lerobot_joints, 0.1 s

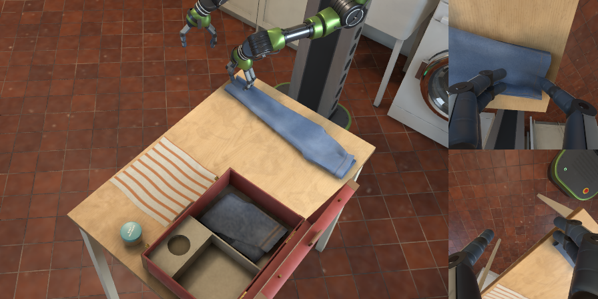R joints 4 -1 108 -27 -77 -137, 498 -297 132, 0 1 -100, -67 74 0, 90, tips 0 -54 146, 12 53 147, -12 53 147. L joints -31 17 70 37 -71 110, 496 -100 43, 0 1 -100, -6 -100 -1, 50, tips 0 34 146, 12 -33 146, -12 -33 147. Torso joints 728. Base. Camera 1653 581 1323, -52 -33 -79, -58 81 5
{"right_j1.pos": 3.8, "right_j2.pos": -1.1, "right_j3.pos": 107.9, "right_j4.pos": -27.1, "right_j5.pos": -77.1, "right_j6.pos": -136.6, "right_grip.pos": 71, "right_thumb_x.pos": 0.0, "right_thumb_y.pos": -54.1, "right_thumb_z.pos": 145.6, "right_index_x.pos": 11.5, "right_index_y.pos": 53.1, "right_index_z.pos": 146.6, "right_middle_x.pos": -11.5, "right_middle_y.pos": 53.1, "right_middle_z.pos": 146.5, "left_j1.pos": -31.0, "left_j2.pos": 17.3, "left_j3.pos": 69.8, "left_j4.pos": 36.8, "left_j5.pos": -70.6, "left_j6.pos": 110.0, "left_grip.pos": 40, "left_thumb_x.pos": 0.0, "left_thumb_y.pos": 34.0, "left_thumb_z.pos": 145.6, "left_index_x.pos": 11.5, "left_index_y.pos": -33.0, "left_index_z.pos": 146.5, "left_middle_x.pos": -11.5, "left_middle_y.pos": -32.8, "left_middle_z.pos": 146.5, "t1.pos": 727.8, "forward.pos": 0.0, "left.pos": 0.0, "turn_left.pos": 0.0}

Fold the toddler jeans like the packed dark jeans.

{"right_j1.pos": 3.8, "right_j2.pos": -1.1, "right_j3.pos": 107.9, "right_j4.pos": -27.1, "right_j5.pos": -77.1, "right_j6.pos": -136.6, "right_grip.pos": 72, "right_thumb_x.pos": 0.0, "right_thumb_y.pos": -53.7, "right_thumb_z.pos": 145.5, "right_index_x.pos": 11.5, "right_index_y.pos": 53.5, "right_index_z.pos": 146.5, "right_middle_x.pos": -11.5, "right_middle_y.pos": 53.4, "right_middle_z.pos": 146.5, "left_j1.pos": -31.0, "left_j2.pos": 17.6, "left_j3.pos": 66.8, "left_j4.pos": 36.9, "left_j5.pos": -68.6, "left_j6.pos": 108.4, "left_grip.pos": 40, "left_thumb_x.pos": 0.0, "left_thumb_y.pos": 33.6, "left_thumb_z.pos": 145.6, "left_index_x.pos": 11.5, "left_index_y.pos": -32.6, "left_index_z.pos": 146.5, "left_middle_x.pos": -11.5, "left_middle_y.pos": -32.3, "left_middle_z.pos": 146.5, "t1.pos": 727.8, "forward.pos": -0.1, "left.pos": -0.2, "turn_left.pos": 0.0}
